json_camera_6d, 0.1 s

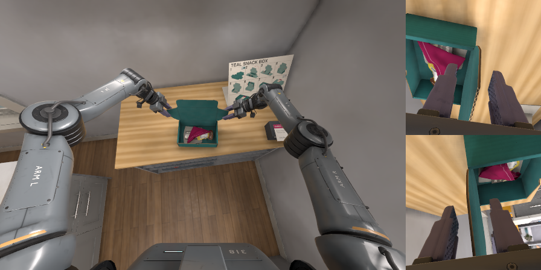R 133 -123 811, -74 23 63, -1 93 -36, 40. L -201 -137 789, 38 34 86, 1 -93 37, 40. Base. Head 0 69. Camera 875, 0 -36 -93
{"right": {"position": [0.133, -0.123, 0.811], "rotation": [0.668, 0.275, 0.691, -0.013, 0.933, -0.359], "gripper": 0.040}, "left": {"position": [-0.201, -0.137, 0.789], "rotation": [-0.925, 0.129, 0.357, 0.011, -0.931, 0.365], "gripper": 0.040}, "base": [0.000, 0.000, 0.000], "head": [-0.001, 1.200]}

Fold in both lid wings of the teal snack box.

{"right": {"position": [0.135, -0.123, 0.811], "rotation": [0.669, 0.277, 0.690, -0.015, 0.933, -0.360], "gripper": 0.040}, "left": {"position": [-0.199, -0.135, 0.793], "rotation": [-0.926, 0.129, 0.355, 0.009, -0.932, 0.362], "gripper": 0.040}, "base": [0.000, 0.000, 0.000], "head": [-0.001, 1.199]}
